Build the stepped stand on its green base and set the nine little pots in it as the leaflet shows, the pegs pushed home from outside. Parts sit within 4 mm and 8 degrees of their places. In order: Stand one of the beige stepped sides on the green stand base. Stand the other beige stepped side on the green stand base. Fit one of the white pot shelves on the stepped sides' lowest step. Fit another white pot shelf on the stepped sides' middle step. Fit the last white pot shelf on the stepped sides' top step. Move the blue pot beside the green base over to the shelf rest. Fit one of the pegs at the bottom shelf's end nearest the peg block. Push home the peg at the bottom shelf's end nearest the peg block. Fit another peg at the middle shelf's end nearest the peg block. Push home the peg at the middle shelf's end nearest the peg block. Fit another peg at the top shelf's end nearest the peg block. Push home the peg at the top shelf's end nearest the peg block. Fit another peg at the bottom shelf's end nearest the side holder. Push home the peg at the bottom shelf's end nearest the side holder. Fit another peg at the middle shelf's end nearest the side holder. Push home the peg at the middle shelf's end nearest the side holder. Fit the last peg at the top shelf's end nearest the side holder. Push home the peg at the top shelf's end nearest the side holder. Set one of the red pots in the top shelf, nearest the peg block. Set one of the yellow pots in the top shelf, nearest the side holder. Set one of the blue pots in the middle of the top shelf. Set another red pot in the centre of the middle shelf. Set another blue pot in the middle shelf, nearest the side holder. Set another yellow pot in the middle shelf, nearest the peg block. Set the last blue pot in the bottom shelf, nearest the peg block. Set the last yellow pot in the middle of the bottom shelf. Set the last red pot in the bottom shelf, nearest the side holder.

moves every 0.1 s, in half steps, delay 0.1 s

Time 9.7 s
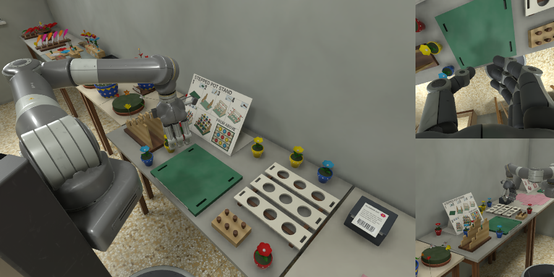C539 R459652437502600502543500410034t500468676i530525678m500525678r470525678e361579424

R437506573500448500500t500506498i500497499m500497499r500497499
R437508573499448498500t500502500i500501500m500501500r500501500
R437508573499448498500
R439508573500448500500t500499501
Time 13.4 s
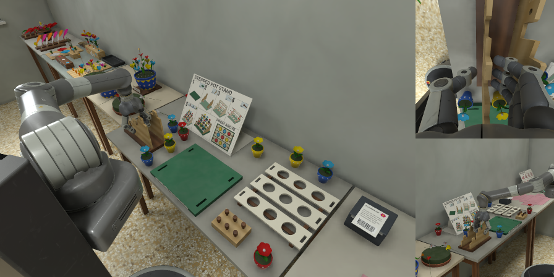C539 R396692514504600503574495567032t500471676i530526678m500526678r470526678e359596423

Rt500504500i500496500m500496500r500496500
Rt500505500
Ri500495500m500495500r500495500
Rt500505500i500495500m500495500r500495500
Rt500505500i500496500m500496500r500496500
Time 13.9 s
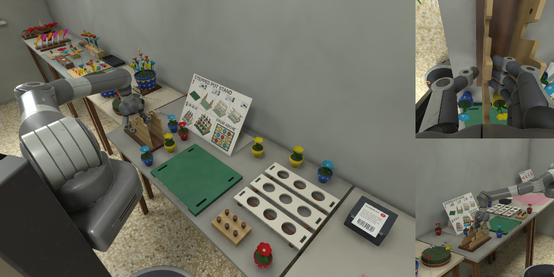C539 R396692514504600503574495567024t500475676i530522678m500522678r470522678e359596423

Rt500505500i500495500m500495500r500495500
Rt500505500i500495500m500495500r500495500
Rt500505500
Rt500505500i500495500m500495500r500495500
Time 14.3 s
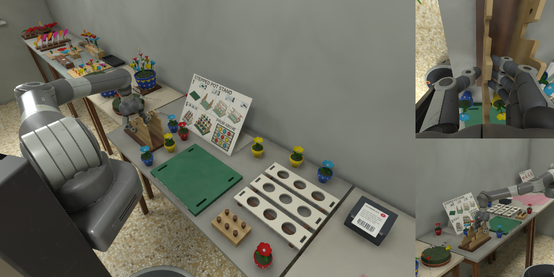C539 R396692514504600503574495567013t500481676i530517678m500517678r470517678e359596423

Rt500505500i500495500m500495500r500495500
Rt500505500i500495500m500495500r500495500
Rt500501500i500499500m500499500r500499500
Rt500507496i500497498m500497498r500497498
Rt500514493i500494497m500494497r500494497
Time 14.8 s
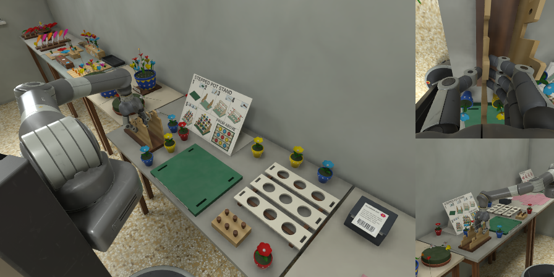C539 R396692514504600503574495567006t500484677i530513679m500513679r470513679e359596423

Rt500519491i500491496m500491496r500491496
R500494500
R500488500m500491496r500491496
R500478500i500491496
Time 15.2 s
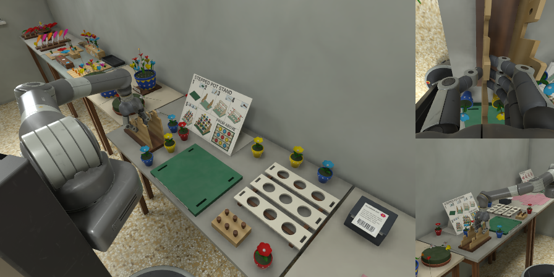C539 R396692514504600503574495567004t500486675i530513678m500513678r470513678e359596422

R499468498
R499446498
R502426499498498501500e496458499
R511410495498492501500
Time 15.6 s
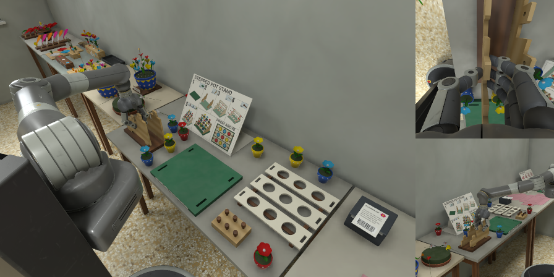C539 R396684513504600504574495567003t500486675i530513677m500513677r470513677e358591422

R523406487500484500500
R543418474498468501500e498432494
R560438463498454501500e506438498
R570462460498448501500
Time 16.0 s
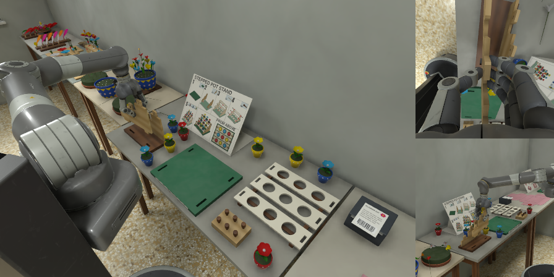C539 R401665510503600504563495577003t500486675i530513677m500513677r470513677e356577421

R569480458498446501500
R571492457498446501500
R571496457498446499500e527456509
R569498458498446499500e530460510
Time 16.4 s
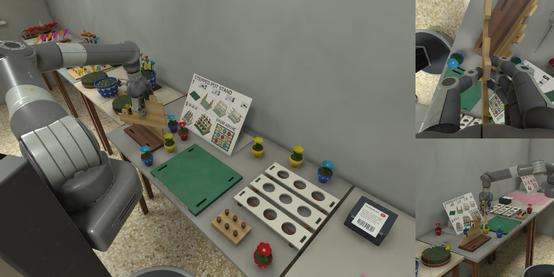C539 R416660501501600504527496596003t500486675i530513677m500513677r470513677e360563421

R569500458500446500500e537458513
R569500458500446500500e541456512
R569498458500446500500e545458512
R569498458500446500500
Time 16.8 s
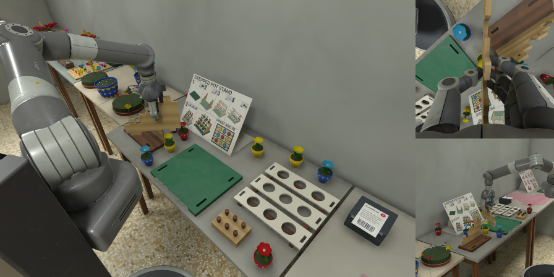C539 R432660492499600504485496599003t500486675i530513677m500513677r470513677e368554423

R569504458500448500500
R564526461500452500500
R555552468502456499500e546504525
R539578477502468499500e535530530
